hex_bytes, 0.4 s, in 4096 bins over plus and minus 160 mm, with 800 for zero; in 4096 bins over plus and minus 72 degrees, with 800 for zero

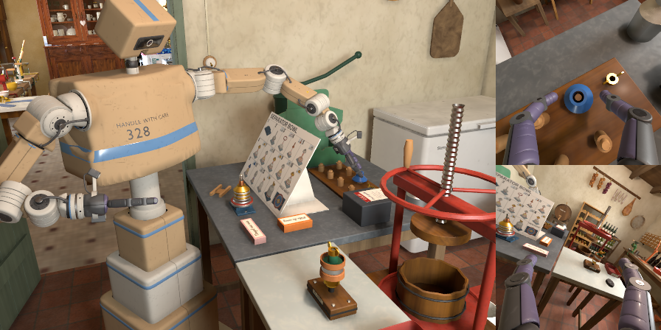R -251 430 905, 95 9 29, 30 -41 -86, 126, tips 0 -74 146, 0 74 147. L 415 607 1504, 56 82 -11, -18 0 -98, 66, tips 0 42 146, 0 -41 147. Base. Camera 1492, -1 36 93, 100 3 0

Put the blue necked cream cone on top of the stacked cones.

80080080080080080000080080080080080080072E7F792E80080080077F800800800800800800800800800
